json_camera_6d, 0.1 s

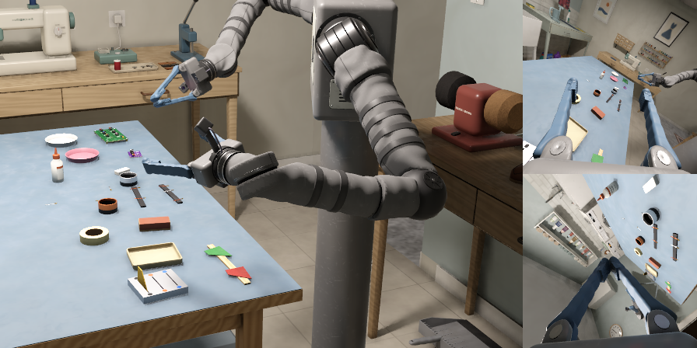R -271 -193 2072, -65 50 -58, 48 85 20, 0. L -167 -50 1562, -65 -22 73, 71 -51 48, 124. Camera 765, 2 -93 -36
{"right": {"position": [-0.271, -0.193, 2.072], "rotation": [-0.593, 0.146, 0.792, 0.479, 0.854, 0.201], "gripper": 0.000}, "left": {"position": [-0.167, -0.050, 1.562], "rotation": [-0.271, -0.832, -0.484, 0.714, -0.511, 0.479], "gripper": 0.124}}

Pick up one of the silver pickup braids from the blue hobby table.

{"right": {"position": [-0.307, -0.165, 2.033], "rotation": [-0.548, -0.099, 0.831, 0.305, 0.901, 0.309], "gripper": 0.000}, "left": {"position": [-0.167, -0.050, 1.561], "rotation": [-0.270, -0.832, -0.485, 0.714, -0.511, 0.479], "gripper": 0.124}}
